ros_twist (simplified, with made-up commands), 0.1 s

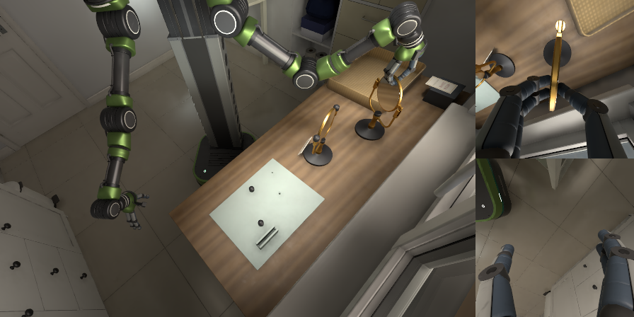R 646 -212 -9, 0 0 -100, 100 0 0, 126, tips 0 -75 146, 12 74 147, -12 74 147. L 163 844 298, 7 -2 -100, -23 97 -4, 5, tips 0 10 145, 12 -12 146, -12 -12 146. Base. Camera 948 405 946, -53 -17 -83, -11 98 -13

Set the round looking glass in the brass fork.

right_twist: {linear: {x: 0.000, y: 0.000, z: 0.000}, angular: {x: 0.00, y: 0.00, z: 0.00}}
right_gripper: {position: 0.126}
right_thumb: {thumb_x: 0.000, thumb_y: 0.000, thumb_z: 0.000}
right_index: {index_x: 0.000, index_y: 0.000, index_z: 0.000}
right_middle: {middle_x: 0.000, middle_y: 0.000, middle_z: 0.000}
left_twist: {linear: {x: -0.002, y: 0.002, z: -0.013}, angular: {x: 0.00, y: 0.00, z: 0.00}}
left_gripper: {position: 0.000}
left_thumb: {thumb_x: 0.000, thumb_y: 0.000, thumb_z: 0.000}
left_index: {index_x: 0.000, index_y: 0.000, index_z: 0.000}
left_middle: {middle_x: 0.000, middle_y: 0.000, middle_z: 0.000}
cmd_vel: {linear: {x: 0.000, y: 0.000}, angular: {z: 0.00}}
